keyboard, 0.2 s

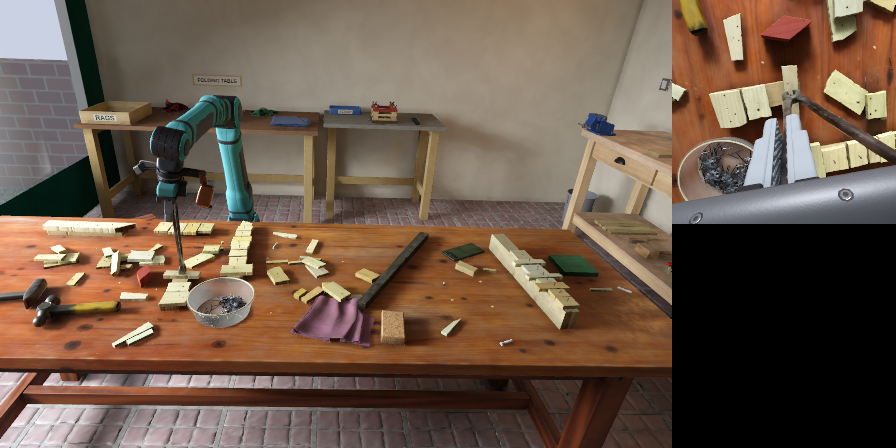R -466 530 1112, -17 98 7, -15 -10 98, 7. Base. Camera 1543, 2 44 90, 100 -4 0

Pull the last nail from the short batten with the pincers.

> d1 f6 x7
